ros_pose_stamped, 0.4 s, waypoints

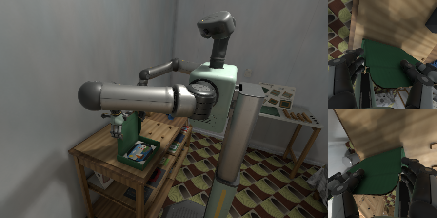R 540 -62 233, 9 27 -96, -28 -92 -29, 87, tips 0 -53 145, 23 51 147, 0 52 146, -23 52 146. L 541 94 230, 7 -28 -96, 24 -93 29, 86, tips 0 53 145, 23 -51 147, 0 -51 147, -23 -52 146. Base. Camera -17 778 798, 34 -84 -43, -91 -40 6
right_pose: {position: {x: 0.5401, y: -0.0623, z: 0.2329}, orientation: {x: -0.978, y: 0.147, z: -0.024, w: 0.143}}
right_gripper: {position: 0.0873}
right_thumb: {thumb_x: 0.0000, thumb_y: -0.0529, thumb_z: 0.1449}
right_index: {index_x: 0.0230, index_y: 0.0509, index_z: 0.1466}
right_middle: {middle_x: 0.0000, middle_y: 0.0521, middle_z: 0.1463}
right_ring: {ring_x: -0.0230, ring_y: 0.0518, ring_z: 0.1465}
left_pose: {position: {x: 0.5409, y: 0.0938, z: 0.2300}, orientation: {x: 0.981, y: 0.127, z: 0.019, w: 0.144}}
left_gripper: {position: 0.0859}
left_thumb: {thumb_x: 0.0000, thumb_y: 0.0528, thumb_z: 0.1447}
left_index: {index_x: 0.0230, index_y: -0.0509, index_z: 0.1469}
left_middle: {middle_x: 0.0000, middle_y: -0.0508, middle_z: 0.1466}
left_ring: {ring_x: -0.0230, ring_y: -0.0523, ring_z: 0.1463}
base: {forward: 0.0000, left: 0.0000, turn_left: 0.000}

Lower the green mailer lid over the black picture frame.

right_pose: {position: {x: 0.4978, y: -0.0551, z: 0.2128}, orientation: {x: -0.989, y: 0.078, z: -0.013, w: 0.127}}
right_gripper: {position: 0.0749}
right_thumb: {thumb_x: 0.0000, thumb_y: -0.0529, thumb_z: 0.1450}
right_index: {index_x: 0.0230, index_y: 0.0506, index_z: 0.1465}
right_middle: {middle_x: 0.0000, middle_y: 0.0497, middle_z: 0.1471}
right_ring: {ring_x: -0.0230, ring_y: 0.0483, ring_z: 0.1468}
left_pose: {position: {x: 0.4986, y: 0.0889, z: 0.2097}, orientation: {x: 0.990, y: 0.059, z: 0.009, w: 0.125}}
left_gripper: {position: 0.0865}
left_thumb: {thumb_x: 0.0000, thumb_y: 0.0538, thumb_z: 0.1446}
left_index: {index_x: 0.0230, index_y: -0.0506, index_z: 0.1469}
left_middle: {middle_x: 0.0000, middle_y: -0.0504, middle_z: 0.1461}
left_ring: {ring_x: -0.0230, ring_y: -0.0482, ring_z: 0.1473}
base: {forward: -0.0001, left: 0.0002, turn_left: 0.000}
